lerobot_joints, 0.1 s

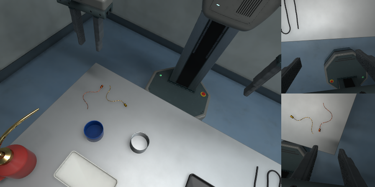R joints 107 57 -97 99 -80 96 -143, 595 -389 190, 0 0 -100, 7 -100 0, 48. L joints 105 35 -87 107 -75 98 -107, 558 152 232, 0 0 -100, 0 -100 0, 128. Torso joints 675. Camera 930 -124 568, -54 -11 -83, -41 90 14
{"right_j1.pos": 107.0, "right_j2.pos": 57.5, "right_j3.pos": -97.2, "right_j4.pos": 98.7, "right_j5.pos": -79.9, "right_j6.pos": 95.7, "right_j7.pos": -143.1, "right_grip.pos": 38, "left_j1.pos": 105.0, "left_j2.pos": 35.4, "left_j3.pos": -86.5, "left_j4.pos": 106.7, "left_j5.pos": -74.8, "left_j6.pos": 98.0, "left_j7.pos": -107.3, "left_grip.pos": 100, "t1.pos": 675.2}

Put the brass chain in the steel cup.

{"right_j1.pos": 102.8, "right_j2.pos": 54.7, "right_j3.pos": -97.3, "right_j4.pos": 101.6, "right_j5.pos": -82.1, "right_j6.pos": 91.6, "right_j7.pos": -146.2, "right_grip.pos": 15, "left_j1.pos": 105.0, "left_j2.pos": 35.3, "left_j3.pos": -86.5, "left_j4.pos": 106.7, "left_j5.pos": -74.8, "left_j6.pos": 98.0, "left_j7.pos": -107.3, "left_grip.pos": 100, "t1.pos": 675.2}
